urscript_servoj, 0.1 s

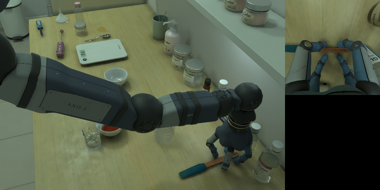R joints 5 50 47 1 -97 33, 547 -46 15, 0 0 -100, 78 -62 0, 44, tips 0 -31 147, 29 -1 146, -1 29 146, -30 -1 146. Torso joints 284. Base. Camera 137 -450 723, 24 71 -66, 95 -31 0
servoj([0.0829, 0.8653, 0.8251, 0.0093, -1.6950, 0.5823])
rq_move(180)
set_thumb([0.000, -0.031, 0.147])
set_index([0.029, -0.001, 0.146])
set_middle([-0.001, 0.029, 0.146])
set_ring([-0.030, -0.001, 0.146])
set_torso([0.284])
set_base([0.000, 0.000, 0.0000])

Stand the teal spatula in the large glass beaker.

servoj([0.0854, 0.8556, 0.8220, -0.0014, -1.6813, 0.5910])
rq_move(210)
set_thumb([0.000, -0.023, 0.147])
set_index([0.023, 0.000, 0.146])
set_middle([0.000, 0.023, 0.146])
set_ring([-0.023, 0.000, 0.146])
set_torso([0.283])
